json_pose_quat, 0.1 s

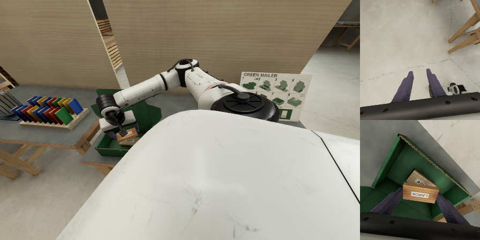R 496 -359 870, 25 -24 -94, 69 73 0, 99. L 368 329 1135, 28 0 -96, 6 -100 1, 40. Base. Head -70 44. Camera 97 -77 1360, 24 -67 -70, -94 -34 0
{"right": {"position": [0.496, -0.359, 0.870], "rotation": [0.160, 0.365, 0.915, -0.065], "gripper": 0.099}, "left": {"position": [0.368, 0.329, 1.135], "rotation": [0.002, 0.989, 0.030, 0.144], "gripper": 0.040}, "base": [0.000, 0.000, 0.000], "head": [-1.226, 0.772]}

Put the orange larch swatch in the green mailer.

{"right": {"position": [0.495, -0.360, 0.846], "rotation": [0.161, 0.365, 0.915, -0.065], "gripper": 0.084}, "head": [-1.223, 0.772]}
